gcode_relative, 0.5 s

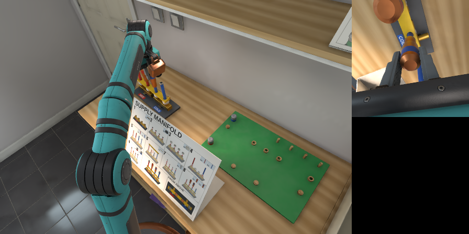R 613 538 201, 0 0 -100, 100 -10 0, 29. Base. Camera 269 -177 833, 32 54 -78, 76 -64 -13

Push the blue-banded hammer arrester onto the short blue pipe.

G91 G1 X-0.3 Y0.5 Z-9.3 A0.0 B0.0 C0.0 S21.1
